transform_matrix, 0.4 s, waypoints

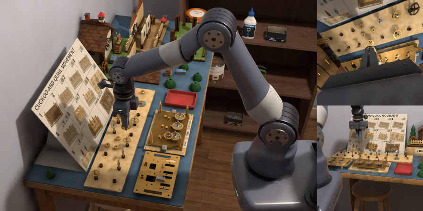R 532 -149 127, 0 0 -100, -24 -97 0, 5. Camera 461 956 1160, -3 -76 -65, -100 3 0
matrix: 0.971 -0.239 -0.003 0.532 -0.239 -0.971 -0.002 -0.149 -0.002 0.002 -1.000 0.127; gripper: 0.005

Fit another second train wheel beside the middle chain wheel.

matrix: 0.971 -0.239 -0.007 0.389 -0.239 -0.971 -0.003 -0.220 -0.006 0.005 -1.000 0.127; gripper: 0.000
